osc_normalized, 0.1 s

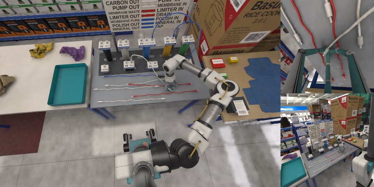R 525 -342 772, -21 -18 -96, 63 -78 0, 7, tips 0 -13 199, 4 7 197, -5 7 197. Base. Camera 159 -18 1735, 35 -5 -93, -16 -99 0

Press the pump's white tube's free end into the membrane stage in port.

[-0.002, 0.000, -0.004, -0.056, 0.069, 0.000, 0.89, 0.000, 0.000, 0.000, 0.000, 0.000, 0.000, 0.000, 0.000, 0.000, 0.000, 0.000, 0.000]
